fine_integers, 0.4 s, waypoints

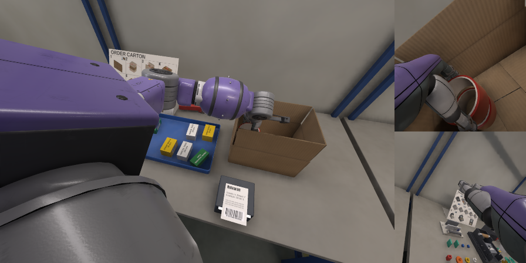R 467 -369 331, 49 8 -87, 85 15 50, 30, tips 55 104 74, 26 144 97, 4 153 102, -18 147 95. L 520 259 113, -5 -4 -100, -81 -58 7, 85, tips 15 3 125, 21 -99 126, 4 -95 126, -12 -93 122. Base. Head 51 48. Camera 69 61 601, 42 52 -75, 77 -63 0
46713,-36939,33136,17732,21002,5628,2979,5517,10370,7430,2640,14360,9667,437,15338,10218,-1781,14701,9530,51995,25926,11277,27356,-14105,-443,8518,1479,303,12490,2078,-9914,12628,435,-9516,12573,-1247,-9287,12176,0,0,0,8860,8407

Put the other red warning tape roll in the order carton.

46686,-36944,33135,17762,20991,5622,2937,5516,10373,7422,2636,14358,9670,430,15297,10280,-1780,14709,9549,51946,25904,9679,27367,-14107,-412,7023,1411,-696,12619,2112,-9509,12704,421,-8772,12546,-1253,-9347,12179,-1,0,0,8850,8403
